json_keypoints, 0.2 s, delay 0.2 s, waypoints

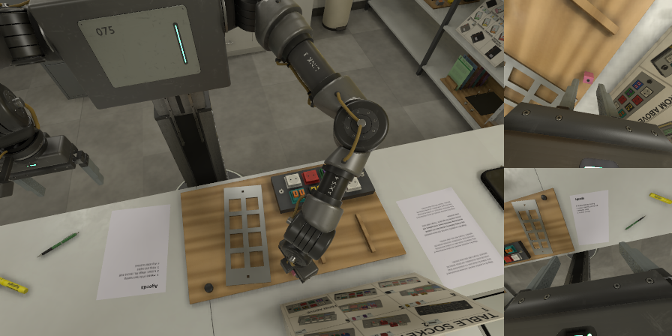R 367 -202 428, 0 0 -100, 0 -100 0, 110. L 548 257 71, 0 0 -100, 94 33 -1, 34. Base. Camera 745 130 935, -54 7 -84, 20 98 -4
{"right": {"points": [367.5, -202.3, 548.2, 367.4, -137.3, 428.2, 367.4, -267.3, 428.1]}, "left": {"points": [548.4, 257.3, 190.8, 573.3, 265.8, 70.6, 522.5, 248.0, 70.9]}, "base": [0.0, 0.0, 0.000]}

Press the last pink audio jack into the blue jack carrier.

{"right": {"points": [367.3, -201.5, 547.9, 367.2, -136.4, 427.9, 367.3, -266.4, 427.8]}, "left": {"points": [546.8, 258.6, 187.8, 572.3, 267.0, 67.8, 521.5, 249.3, 67.8]}, "base": [0.0, 0.1, 0.001]}
